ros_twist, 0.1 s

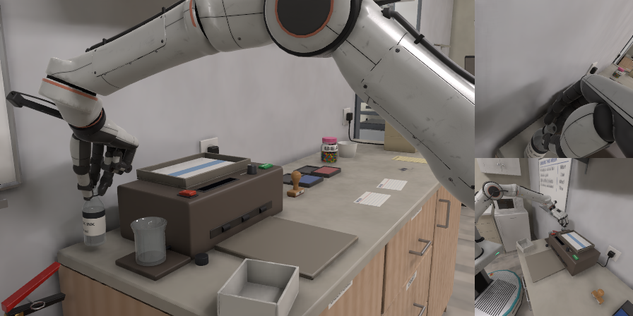R 636 561 145, 21 18 -96, 93 -35 14, 12, tips 22 50 176, 34 84 178, 8 81 178, -14 61 79, -31 60 72. Camera -271 380 394, 97 -14 -21, -15 -99 -2

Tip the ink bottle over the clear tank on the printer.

twist: {linear: {x: -0.035, y: 0.004, z: -0.023}, angular: {x: 0.03, y: -0.01, z: -0.42}}
gripper: {position: 0.000}
thumb: {thumb_x: 0.000, thumb_y: 0.000, thumb_z: 0.000}
index: {index_x: 0.000, index_y: 0.000, index_z: 0.000}
middle: {middle_x: 0.000, middle_y: 0.000, middle_z: 0.000}
ring: {ring_x: 0.000, ring_y: 0.000, ring_z: 0.000}
little: {little_x: 0.000, little_y: 0.000, little_z: 0.000}
